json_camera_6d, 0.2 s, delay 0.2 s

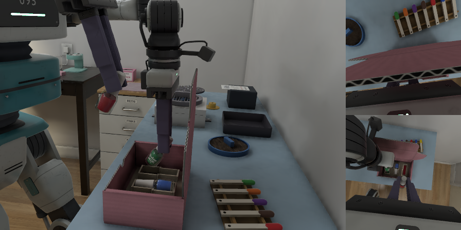R -95 -54 498, 26 93 26, -13 30 -94, 20. L -17 63 639, 0 95 30, -13 30 -94, 20. Base. Camera 344, 5 -95 -31
{"right": {"position": [-0.095, -0.054, 0.498], "rotation": [0.957, -0.210, -0.203, -0.135, 0.300, -0.945], "gripper": 0.020}, "left": {"position": [-0.017, 0.063, 0.639], "rotation": [0.992, 0.040, -0.119, -0.126, 0.302, -0.945], "gripper": 0.020}, "base": [0.000, 0.000, 0.000]}

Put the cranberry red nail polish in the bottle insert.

{"right": {"position": [-0.095, -0.054, 0.498], "rotation": [0.957, -0.210, -0.203, -0.134, 0.300, -0.945], "gripper": 0.016}, "left": {"position": [-0.020, 0.096, 0.650], "rotation": [0.992, 0.039, -0.120, -0.126, 0.300, -0.946], "gripper": 0.016}, "base": [0.000, 0.000, 0.000]}
